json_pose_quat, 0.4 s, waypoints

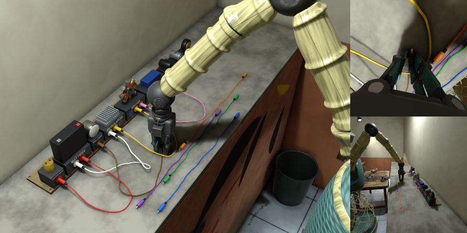R 695 -221 1039, 1 0 -100, -99 -10 -1, 21. Base. Camera 286 649 2053, 28 -68 -67, -92 -39 0
{"arm": {"position": [0.695, -0.221, 1.039], "rotation": [0.001, -0.742, 0.670, -0.003], "gripper": 0.021}, "base": [0.000, 0.000, 0.000]}

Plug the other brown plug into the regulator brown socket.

{"arm": {"position": [0.694, -0.210, 1.040]}}
